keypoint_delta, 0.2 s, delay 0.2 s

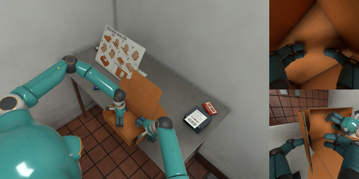R 57 851 478, -32 87 38, -57 -50 66, 49, tips 0 -33 129, 12 32 131, -12 32 131. L -68 970 616, 0 100 -1, 7 1 100, 47, tips 0 32 129, 12 -32 130, -12 -32 130. Base. Camera 972, 1 74 67, 100 -2 0

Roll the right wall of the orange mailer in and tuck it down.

R471489542500500498502508491t500501500i500500500m500500500 L500512500498501511497501492t500502502i500496503m500494503 B500500500
